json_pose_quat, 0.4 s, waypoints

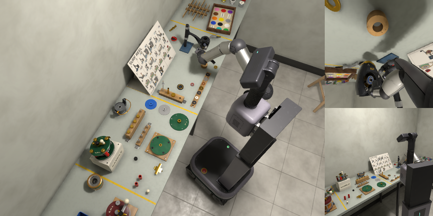R 610 -309 113, 36 -93 0, 60 23 -76, 14, tips 14 20 91, 14 58 91, 6 36 60, -8 34 53. Base. Camera -141 798 1515, 36 -34 -87, -68 -73 0
{"arm": {"position": [0.610, -0.309, 0.113], "rotation": [0.361, 0.115, 0.697, -0.608], "gripper": 0.014, "thumb": [0.014, 0.020, 0.091], "index": [0.014, 0.058, 0.091], "middle": [0.006, 0.036, 0.060], "ring": [-0.008, 0.034, 0.053]}, "base": [0.000, 0.000, 0.000]}

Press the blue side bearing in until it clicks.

{"arm": {"position": [0.610, -0.309, 0.112], "rotation": [0.361, 0.115, 0.697, -0.609], "gripper": 0.035, "thumb": [0.014, 0.005, 0.104], "index": [0.015, 0.077, 0.106], "middle": [0.004, 0.048, 0.091], "ring": [-0.008, 0.034, 0.055]}}
